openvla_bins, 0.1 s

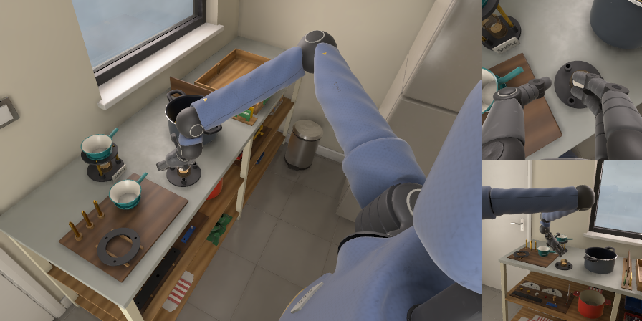R -265 15 1151, -40 21 89, 85 -28 45, 37, tips 0 -30 177, 15 29 179, -15 29 178. Base. Camera 1825, 8 -69 -72

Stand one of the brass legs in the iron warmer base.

120 133 118 137 119 132 54 128 130 129 128 125 129 128 126 129 128 128 128
